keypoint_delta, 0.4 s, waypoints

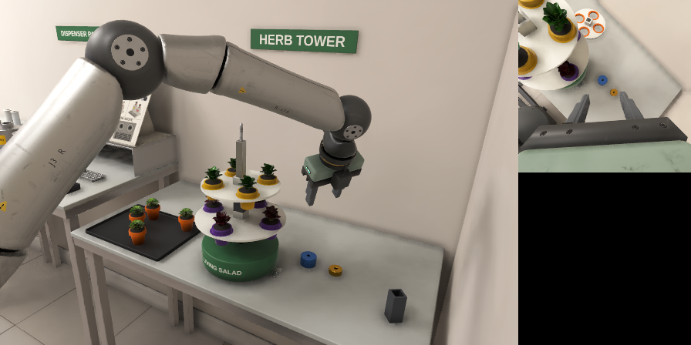R 149 323 725, -3 87 49, 92 -16 35, 56. Base. Camera 560, 1 35 94, 100 -2 0

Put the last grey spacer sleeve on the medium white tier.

R538565425549474566557479491 B500500500
